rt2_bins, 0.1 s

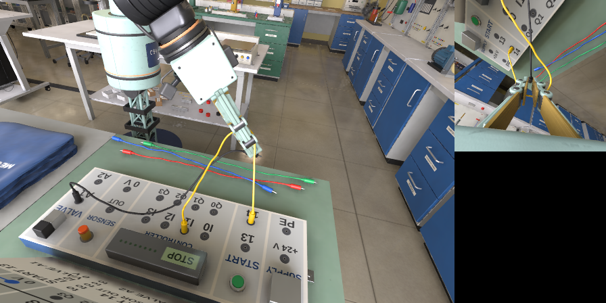R 772 -732 974, 53 17 -83, -50 85 -15, 11. Camera 808 -1166 1279, -15 78 -61, 97 25 8

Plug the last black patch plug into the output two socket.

0 119 127 130 119 138 134 255
